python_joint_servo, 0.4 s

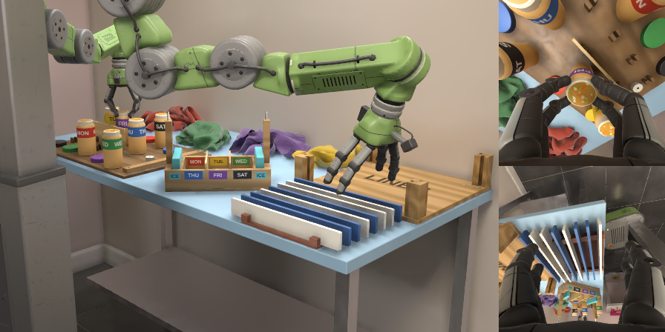R joints 70 16 70 12 131 151 -110, 289 -607 156, 11 33 -94, -95 31 0, 126, tips 18 -74 147, 18 74 147, -18 74 147, -18 -74 147. L joints 22 52 6 39 139 121 60, 643 417 117, 0 0 -100, -55 84 0, 29, tips 20 20 145, 18 -24 147, -18 -25 147, -18 25 147. Torso joints 757. Base. Camera -864 -1131 532, 79 55 -27, 57 -82 0
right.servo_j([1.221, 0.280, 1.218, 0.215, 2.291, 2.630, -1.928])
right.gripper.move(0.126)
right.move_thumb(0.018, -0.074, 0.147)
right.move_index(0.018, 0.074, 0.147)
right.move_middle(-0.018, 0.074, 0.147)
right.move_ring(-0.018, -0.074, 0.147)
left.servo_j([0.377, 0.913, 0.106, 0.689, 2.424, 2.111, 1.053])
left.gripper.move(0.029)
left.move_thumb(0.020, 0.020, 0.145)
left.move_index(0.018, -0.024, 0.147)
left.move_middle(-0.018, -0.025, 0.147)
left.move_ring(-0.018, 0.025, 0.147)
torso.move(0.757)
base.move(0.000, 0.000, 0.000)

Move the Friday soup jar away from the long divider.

right.servo_j([1.222, 0.281, 1.217, 0.215, 2.292, 2.630, -1.929])
left.servo_j([0.360, 0.874, 0.191, 0.726, 2.341, 2.245, 0.989])
left.gripper.move(0.014)
left.move_thumb(0.019, -0.006, 0.132)
left.move_index(0.018, 0.018, 0.124)
left.move_middle(-0.018, 0.017, 0.125)
left.move_ring(-0.018, -0.016, 0.125)
